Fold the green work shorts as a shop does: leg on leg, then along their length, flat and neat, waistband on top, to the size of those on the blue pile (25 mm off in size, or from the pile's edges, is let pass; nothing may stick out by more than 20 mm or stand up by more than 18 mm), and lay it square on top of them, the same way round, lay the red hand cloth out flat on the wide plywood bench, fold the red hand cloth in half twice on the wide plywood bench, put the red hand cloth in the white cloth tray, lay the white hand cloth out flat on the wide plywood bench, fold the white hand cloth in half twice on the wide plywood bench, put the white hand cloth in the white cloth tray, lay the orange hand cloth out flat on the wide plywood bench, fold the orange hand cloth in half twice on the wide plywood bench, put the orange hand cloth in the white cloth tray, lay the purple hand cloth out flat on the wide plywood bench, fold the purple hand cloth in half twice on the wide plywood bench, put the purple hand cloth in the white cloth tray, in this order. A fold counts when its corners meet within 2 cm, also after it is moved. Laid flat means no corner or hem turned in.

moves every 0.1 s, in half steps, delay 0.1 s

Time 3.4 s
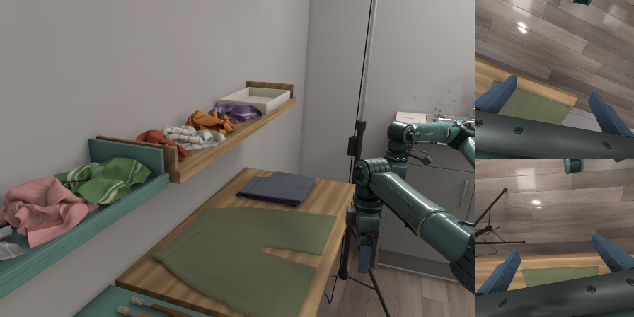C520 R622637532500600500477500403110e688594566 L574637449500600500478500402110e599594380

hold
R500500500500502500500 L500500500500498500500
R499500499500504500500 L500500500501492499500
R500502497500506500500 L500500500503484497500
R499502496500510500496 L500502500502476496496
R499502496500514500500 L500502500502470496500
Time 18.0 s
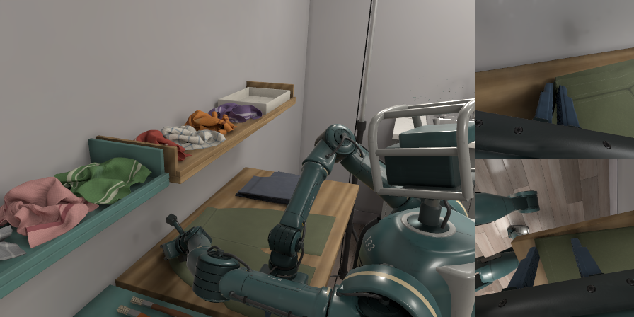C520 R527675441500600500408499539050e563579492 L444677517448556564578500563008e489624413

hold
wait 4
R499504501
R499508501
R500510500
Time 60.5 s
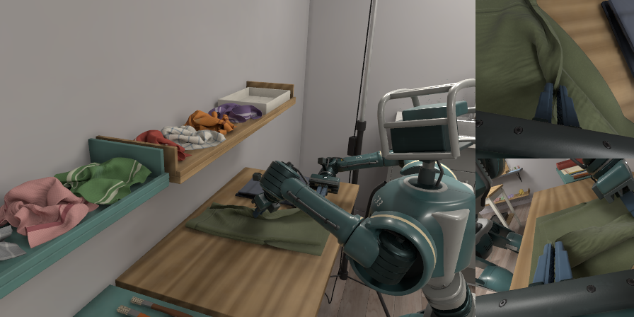C520 R575661576462531413408500540004e664625601 L517674573463581546577499563008e527600480

hold
hold
hold
L500500500500500500490
hold
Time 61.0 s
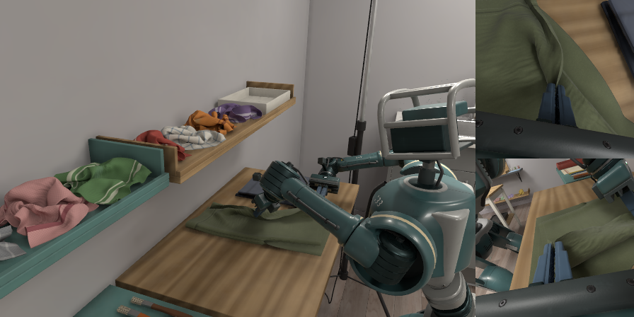C520 R575661576462531413408500540004e664625601 L517674573463581546577499563002e527600480

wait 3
L500494500497502503500
L503484503497506506500
R501500501501500499500 L507470507495512510500e511480503
R503502503504500499500 L507464510493516512500e514478503
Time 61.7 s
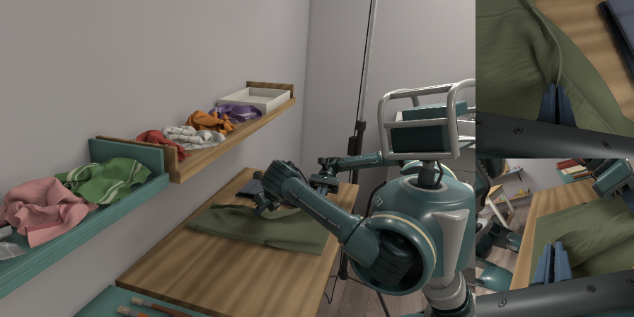C520 R575662576462531413408500540004e664625601 L517672574462581546579502562002e527599480

R504504504504500499500 L508466514494518514500e514484506
R504504504503500497500 L509474519492520515500e514492509
R505506506503500497500 L511484523491522517500e516498515
R507508507506500497500 L512496527491524517500e519504520
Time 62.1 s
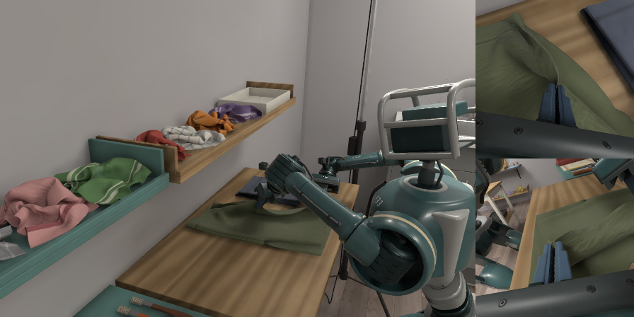C520 R576662577463534414408500540004e665624601 L519665577460579546585514550002e530596482

R510510507506500497500 L513506532491524517500
R511512506507500496500 L513508534491524517500
R512516507509500497500 L513510537490524518500e519532532
R511518509509500497500 L513514537490524518500e516538529
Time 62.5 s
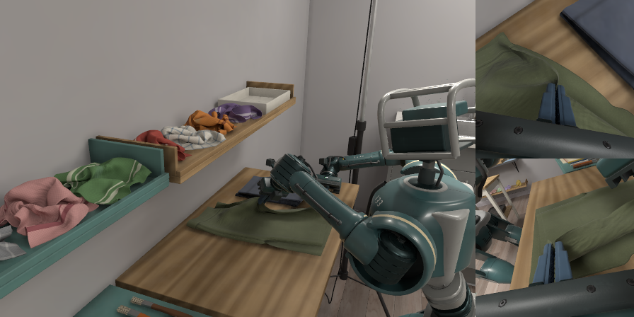C520 R578664578464538415408500540004e666624601 L522665584459578548590528533002e535598487

R511520509510500496500 L512518533490522515500e515538525
R511520509511500495500 L509518530490520515500e516538523
R511520509513500493500 L509520527490518512500e515542522
R508520509511500495500 L508524523490516512500
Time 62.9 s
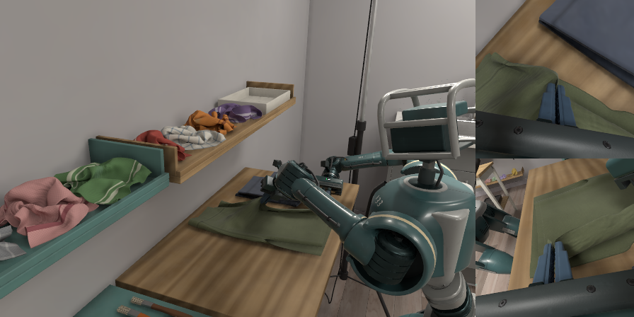C520 R580669580465546418408500540004e667624600 L524669591457577548590541514002e539607493

R507516507510500496500 L505520517493514510500
R506512503 L504512510497508506500e505520509
L501506504499504501500
R501502501501500499500
